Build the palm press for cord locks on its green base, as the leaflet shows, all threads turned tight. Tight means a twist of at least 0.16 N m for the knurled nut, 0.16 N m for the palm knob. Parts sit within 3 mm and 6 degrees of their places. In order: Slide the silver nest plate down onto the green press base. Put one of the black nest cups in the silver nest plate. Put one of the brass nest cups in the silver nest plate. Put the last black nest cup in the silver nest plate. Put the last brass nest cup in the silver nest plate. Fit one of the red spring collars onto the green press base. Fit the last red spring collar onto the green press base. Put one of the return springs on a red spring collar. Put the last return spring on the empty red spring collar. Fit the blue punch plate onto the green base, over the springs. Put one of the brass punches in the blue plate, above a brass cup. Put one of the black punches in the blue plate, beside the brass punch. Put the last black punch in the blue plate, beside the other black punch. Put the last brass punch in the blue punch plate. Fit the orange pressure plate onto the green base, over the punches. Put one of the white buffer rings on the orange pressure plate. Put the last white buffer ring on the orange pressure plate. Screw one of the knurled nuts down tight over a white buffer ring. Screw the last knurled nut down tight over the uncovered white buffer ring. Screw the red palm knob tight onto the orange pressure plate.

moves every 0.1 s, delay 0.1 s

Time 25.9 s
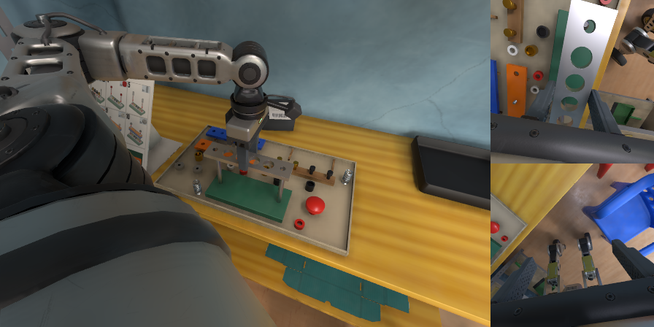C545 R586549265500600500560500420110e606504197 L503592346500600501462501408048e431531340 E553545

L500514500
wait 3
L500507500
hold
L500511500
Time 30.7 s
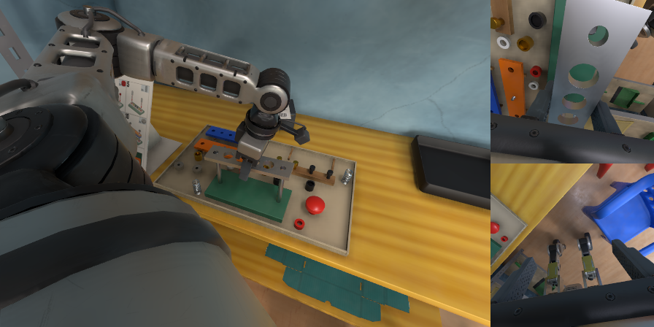C545 R586549265500600500560500420110e605503196 L502600345481598508462500408048e442529345 E553545

L498510498
hold
hold
hold
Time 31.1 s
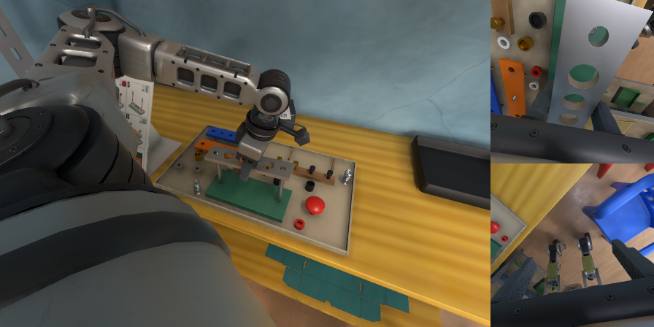C545 R586549265500600500560500420110e605503196 L503600346481598509461501408048e443530346 E553545

L499504498499500502500
L500501499
L501504499500500502500
L501509500
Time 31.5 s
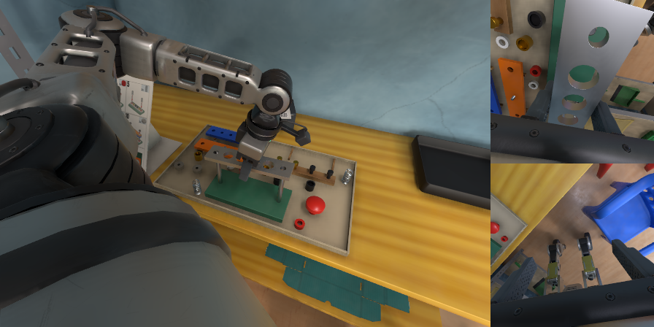C545 R586548265500600500560500420110e605503196 L503600345480598509461500408048e444529345 E553545

L500510500
hold
hold
hold
L500503500
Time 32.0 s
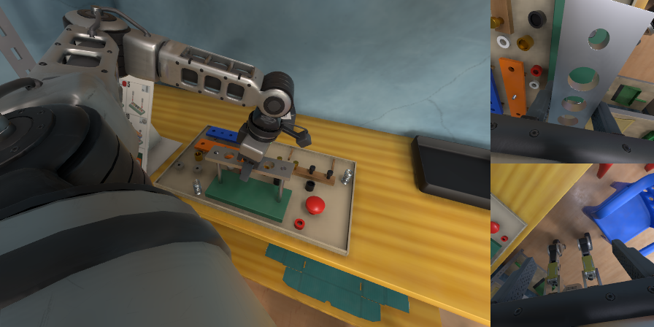C545 R586548265500600500560500420110e606503196 L503601346479597510461502408048e445529346 E553545

L500498500499501501500
L499498499499503501500
L499498498500505500500
L500500499500504499500
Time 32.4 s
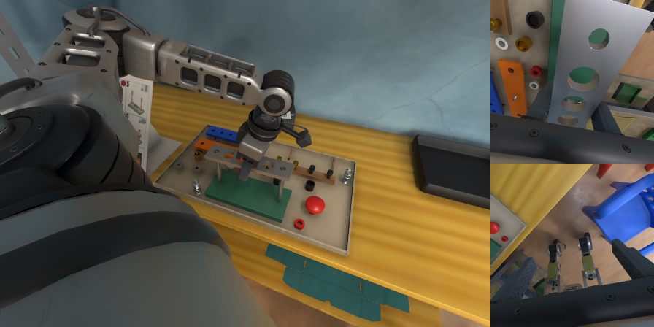C545 R586548265500600500560500420110e605503196 L502600345478597510458500409048e444529346 E553545

L500502500
L500502500499500499500
hold
hold
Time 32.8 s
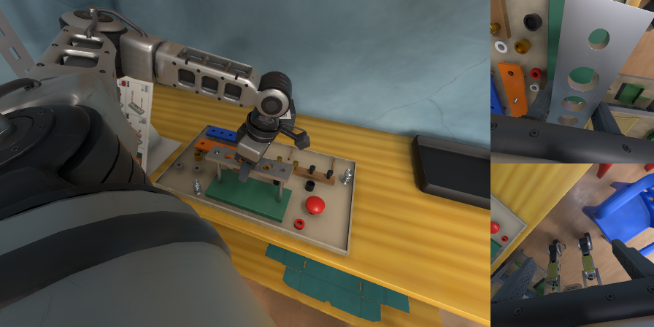C545 R586548265500600500560500420110e605503196 L502601345480598510456500410048e443530345 E553545

hold
L500500500501500500510
L500500500501500500509
hold
hold
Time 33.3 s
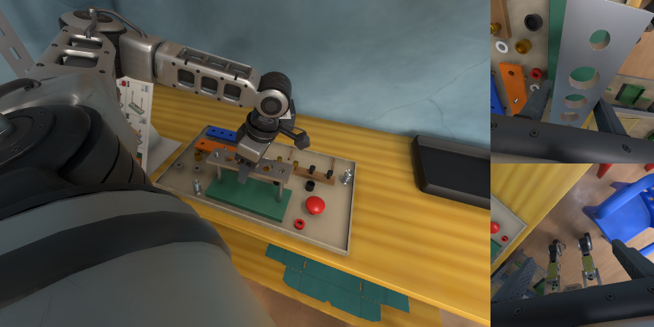C545 R586548265500600500560500420110e605503196 L502601345481598510456501410057e443530345 E553545

L500498500498500498500
L500493500496500493500
L500490500494500489500
L500489500494500488500
